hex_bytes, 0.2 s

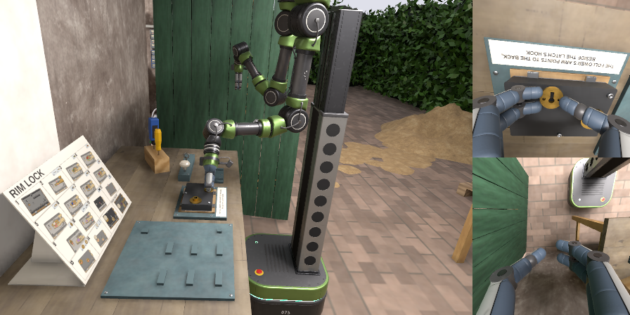R 26 314 1976, 1 100 0, 7 0 -100, 16, tips 0 -17 146, 12 16 147, -12 16 146. L -75 576 1089, -4 100 -6, 3 -6 -100, 22, tips 0 19 128, 12 -20 130, -12 -20 131. Base. Camera 616, 2 37 93, 100 -6 0

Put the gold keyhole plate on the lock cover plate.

800800800800800800E078008008008008008008008008008057FA810800800800F14800800800800800800800800800800800800
